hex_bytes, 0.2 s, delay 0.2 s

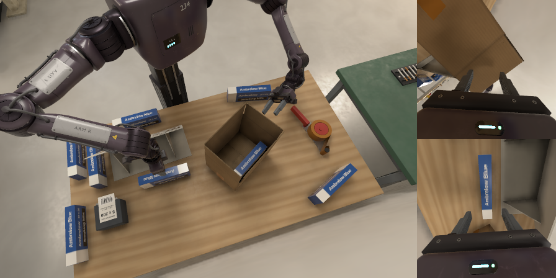R -219 838 232, 0 100 0, -33 0 94, 70. L 257 824 470, -61 10 -79, 51 -71 -49, 60. Base. Camera 1069, -2 92 38, 100 3 0

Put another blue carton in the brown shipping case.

8188018168027F77FB5D9800800800800800800742800800800
